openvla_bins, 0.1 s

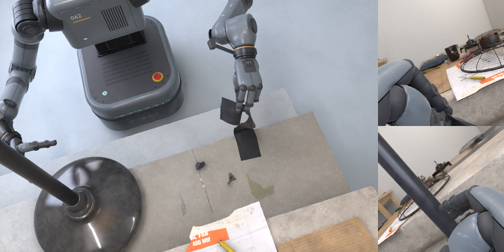R -435 105 1211, 99 10 2, -8 87 -49, 96, tips 17 -13 122, 29 106 124, 6 107 125, -18 107 121. L 147 -53 1114, -5 85 53, -22 -52 82, 0, tips 16 -40 124, 24 -50 125, 6 -47 124, -14 -43 56. Camera 1302, -12 -42 -90

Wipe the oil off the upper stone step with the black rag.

128 128 128 128 128 128 255 128 128 128 128 128 128 128 128 128 128 128 128 132 145 133 127 125 126 0 128 128 128 128 128 128 128 128 128 128 128 128
